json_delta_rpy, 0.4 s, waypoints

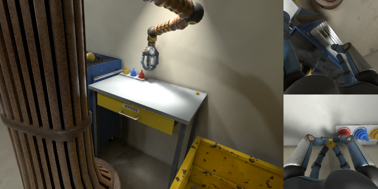R 699 -246 973, 1 0 -100, 86 50 1, 28, tips 0 -23 178, 24 0 179, -1 25 179, -24 0 179. L 398 338 1033, 0 0 -100, -99 14 0, 20, tips 0 14 179, 140 0 161, 0 -26 179, -45 0 179. Base. Camera -623 -560 1342, 88 24 -41, 30 -95 8

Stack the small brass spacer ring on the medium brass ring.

{"right": {"position": {"x": 16.9, "y": 69.1, "z": 9.9}, "rotation": {"roll": 0.1, "pitch": 0.2, "yaw": 0.0}, "grip": 0.07, "thumb": {"thumb_x": 0.0, "thumb_y": 7.7, "thumb_z": -4.0}, "index": {"index_x": -15.5, "index_y": 1.5, "index_z": -7.9}, "middle": {"middle_x": 1.0, "middle_y": -15.0, "middle_z": -7.0}, "ring": {"ring_x": 14.4, "ring_y": 0.4, "ring_z": -7.2}}, "left": {"position": {"x": 0.5, "y": 0.1, "z": -0.1}, "thumb": {"thumb_x": 0.0, "thumb_y": -0.4, "thumb_z": 0.0}, "index": {"index_x": 0.1, "index_y": 0.0, "index_z": -0.1}, "middle": {"middle_x": -0.1, "middle_y": 0.3, "middle_z": -0.1}, "ring": {"ring_x": -0.4, "ring_y": 0.0, "ring_z": 0.6}}}
